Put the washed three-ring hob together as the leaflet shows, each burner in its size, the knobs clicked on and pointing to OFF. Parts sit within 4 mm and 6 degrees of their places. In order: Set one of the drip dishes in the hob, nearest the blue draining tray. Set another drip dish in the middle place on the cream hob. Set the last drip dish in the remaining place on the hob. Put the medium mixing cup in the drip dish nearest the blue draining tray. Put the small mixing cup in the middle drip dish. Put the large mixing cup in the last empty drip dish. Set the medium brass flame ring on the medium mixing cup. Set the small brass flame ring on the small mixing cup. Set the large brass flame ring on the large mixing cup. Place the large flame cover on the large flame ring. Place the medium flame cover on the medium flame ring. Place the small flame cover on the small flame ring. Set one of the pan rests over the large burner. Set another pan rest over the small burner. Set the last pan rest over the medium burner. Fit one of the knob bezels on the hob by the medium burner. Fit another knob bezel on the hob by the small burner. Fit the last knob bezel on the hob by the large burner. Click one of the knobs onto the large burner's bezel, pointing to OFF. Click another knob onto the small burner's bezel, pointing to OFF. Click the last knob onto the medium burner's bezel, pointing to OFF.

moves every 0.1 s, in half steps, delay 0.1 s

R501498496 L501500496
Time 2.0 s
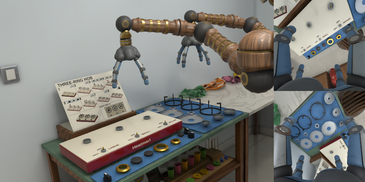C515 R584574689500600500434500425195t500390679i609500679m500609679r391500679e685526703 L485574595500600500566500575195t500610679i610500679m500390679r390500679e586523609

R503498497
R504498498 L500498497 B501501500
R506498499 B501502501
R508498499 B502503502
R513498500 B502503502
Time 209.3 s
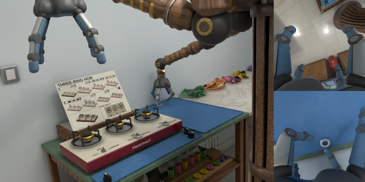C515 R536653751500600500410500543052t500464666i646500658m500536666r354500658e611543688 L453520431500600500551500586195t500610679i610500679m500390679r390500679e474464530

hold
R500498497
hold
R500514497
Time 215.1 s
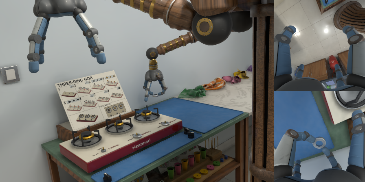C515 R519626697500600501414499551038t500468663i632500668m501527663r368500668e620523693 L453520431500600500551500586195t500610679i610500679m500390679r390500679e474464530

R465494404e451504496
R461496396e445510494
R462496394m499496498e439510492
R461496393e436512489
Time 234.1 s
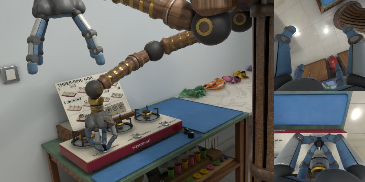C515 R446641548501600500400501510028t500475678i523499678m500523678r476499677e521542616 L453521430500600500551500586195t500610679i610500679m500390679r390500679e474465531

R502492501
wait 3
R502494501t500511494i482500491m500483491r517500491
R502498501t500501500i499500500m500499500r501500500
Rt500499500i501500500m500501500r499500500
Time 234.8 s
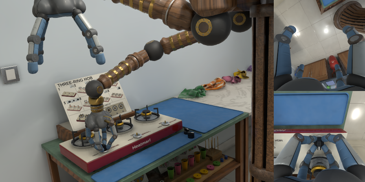C515 R446641548500600500400500510029t500475678i524499678m500523678r476499678e521541616 L453521430500600500551500586195t500610679i610500679m500390679r390500679e474464531

Rt500499500i501500500m500502500r499500500
Rt500499499i501500499m500502499r499500499
Rt500498499i502500499m500502499r498500499
Rt500497499i503501499m500503499r497501499
R504498501m500502500
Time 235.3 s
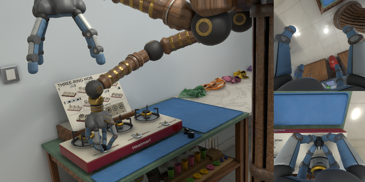C515 R446641548500600500400500510035t500471678i527499678m500526678r473499678e521541616 L453521430500600500551500586195t500610679i610500679m500390679r390500679e474464531

Rt500499500i503501500m500503500r498500500
Rt500500501m500503501r498500501
R503494500t500499501i502500501m500503501r498500501
R504474501t500499501i502500501
R504452501m500502501
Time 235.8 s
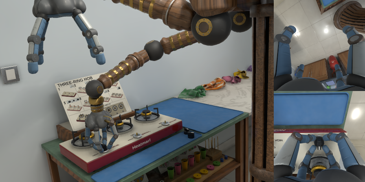C515 R446641548500600500400500510040t500470678i530500678m500530678r470499678e521541616 L453521430500600500551500586195t500610679i610500679m500390679r390500679e474464531

R506442502
R513444506t500499500e500470518
R530462514500502500500
R549486522
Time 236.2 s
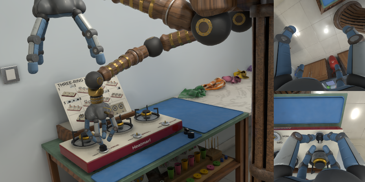C515 R448630549500600500401500510043t500469679i531500679m500531679r469500678e521536620 L453521430500600500551500586195t500610679i610500679m500390679r390500679e474464531

R571502533500502500500
R587508543500504500500e539506573
R594512546498504499500r499500501e543506574
R597514546500504497500e547508572
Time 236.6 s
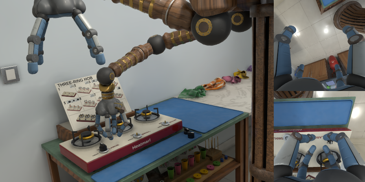C515 R461629555499600500401499512044t500468678i531500679m500531679r469500678e528535634 L453521430500600500551500586195t500610679i610500679m500390679r390500679e474464531

R598516544500504497500e548512565
R597518543500504497500e552514563
R595518545501504498500e553514559
R597518546501504498500e556512558
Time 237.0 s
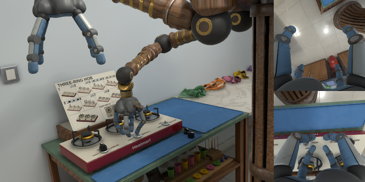C515 R482633565499600499401499515044t500468678i531500679m500531679r468500679e539537650 L453521430500600500551500586195t500610679i610500679m500390679r390500679e474464530

R597518546500506497500e560512557
R597518546e561506555
R595516545500504497500e563506552
R595516545501504498500e566508549
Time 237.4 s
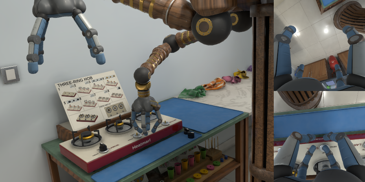C515 R503637575499600499402499518044t500468678i531500679m500531679r468500679e552539664 L453521430500600500551500586195t500610679i610500679m500390679r390500679e474464530

R595518545501504498500e569508546
R595518545501504498500e573504547
R595516545501504498500e574498545
R595516545500504497500e578498541
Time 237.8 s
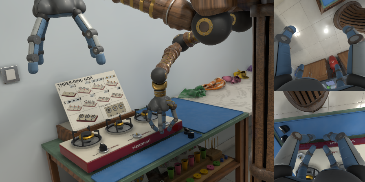C515 R524641585499600500402499521044t500468678i531500679m500531679r468500679e569540675 L453521430500600500551500586195t500610679i610500679m500390679r390500679e474464530

R595518545500504497500e584498540
R597518543500504500500e585492536
R594518543500504500500e584486533
R588518541501504498500
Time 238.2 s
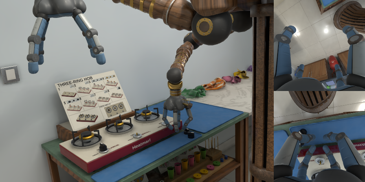C515 R544645595499600500403499524044t500468678i531500679m500531679r468500679e587540684 L453521431500600500551500586195t500610679i610500679m500390679r390500679e474464530

R568520530501504498500
R544522518
R522514508
R507504504
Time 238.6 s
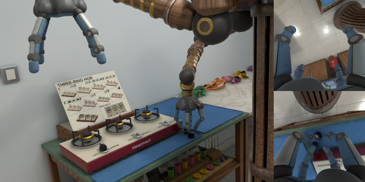C515 R559649602499600500404499527044t500468678i531500679m500531679r468500679e603539688 L453520431500600500551500586195t500610679i610500679m500390679r390500679e474464530

hold
hold
hold
hold
